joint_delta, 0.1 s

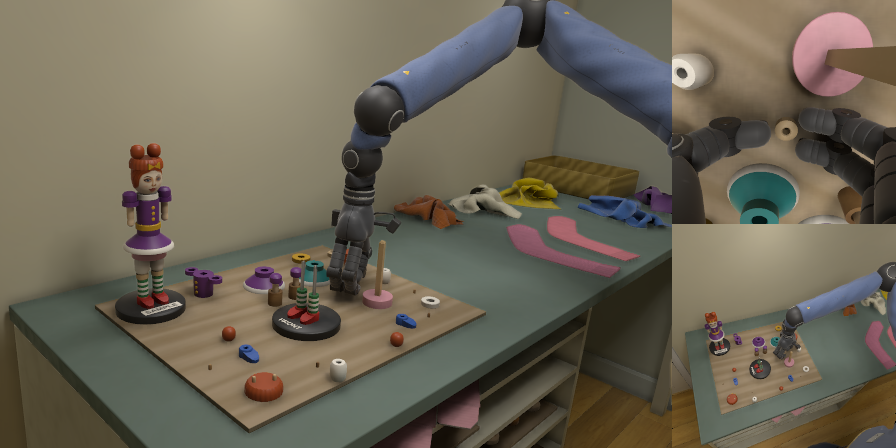R joints 120 26 -127 108 -61 18 72, 741 -124 16, 1 0 -100, -12 99 0, 22, tips 0 -23 158, 15 22 161, -15 21 160. Torso joints 513. Camera 290 885 488, 42 -86 -30, -89 -46 6

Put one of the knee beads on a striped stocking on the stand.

R500500500500500500500489t500505500i500495499m500496500
